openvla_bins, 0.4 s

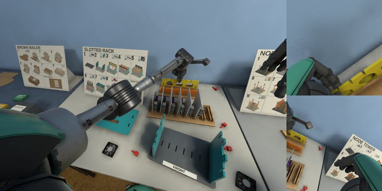R 321 -44 270, 6 72 69, 46 -63 62, 96, tips 15 -12 123, 21 106 124, 4 106 125, -13 107 122, -28 104 102. L 229 -97 687, 5 72 69, -21 68 -70, 0, tips 15 -39 125, 24 -54 125, 6 -54 126, -10 -40 63, -21 -39 57. Base. Head 28 37. Camera 1288, -6 -72 -69

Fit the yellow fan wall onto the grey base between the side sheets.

128 128 128 128 128 128 255 128 128 128 128 128 128 128 128 128 128 128 128 128 128 128 124 91 92 128 127 129 0 128 127 127 128 129 128 128 129 128 128 128 126 128 128 126 128 128 128 128 128
